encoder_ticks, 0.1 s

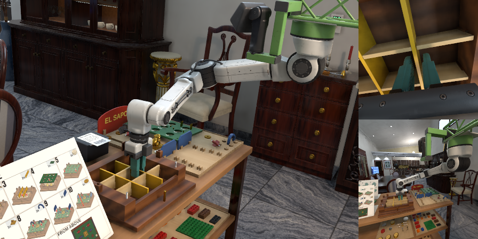R joints -3 77 -104 93 76 -77 -81, 737 385 60, -1 0 -100, 0 -100 0, 20. Torso joints 479. Base. Camera -3 1368 720, 48 -80 -35, -84 -54 8
2016,2926,862,3103,2918,1177,1125,20,479,0,0,2048

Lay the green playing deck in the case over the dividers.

2018,2931,868,3109,2923,1170,1127,20,479,0,0,2048
